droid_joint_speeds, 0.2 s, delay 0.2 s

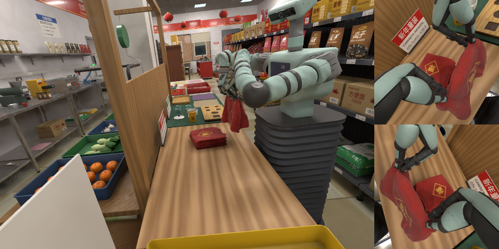R joints 83 66 -61 132 121 -95 89, 332 -113 1088, -42 -5 -91, 81 44 -39, 0, tips 12 30 105, 17 42 105, 3 42 105. L joints 75 34 -48 126 123 -128 131, 318 4 1088, -42 -5 -91, -87 30 38, 0, tips 13 -32 106, 19 -42 105, 2 -39 106. Torso joints 297. Base. Camera 595 925 1333, 0 -93 -37, -99 4 -10

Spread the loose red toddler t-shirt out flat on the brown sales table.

[-0.11, -0.13, -0.05, -0.24, -0.17, 0.03, -0.17, 1.00, 0.000, 0.000, 0.000, 0.000, 0.000, 0.000, 0.000, 0.000, 0.000, -0.22, -0.04, 0.07, -0.17, -0.20, -0.03, -0.29, 1.00, 0.000, 0.000, 0.000, 0.000, 0.000, 0.000, 0.000, 0.000, 0.000, -0.001, 0.000, 0.000, 0.00]
